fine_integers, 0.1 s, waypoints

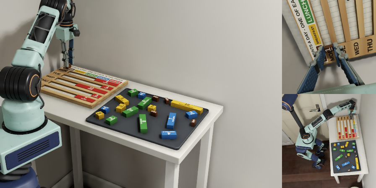R 535 427 79, -1 1 -100, -98 -22 1, 25. Base. Camera -548 -1069 845, 65 60 -46, 69 -73 1
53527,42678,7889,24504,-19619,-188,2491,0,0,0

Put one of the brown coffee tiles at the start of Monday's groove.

53955,42807,6889,24357,-19841,-214,1397,-10,-2,0
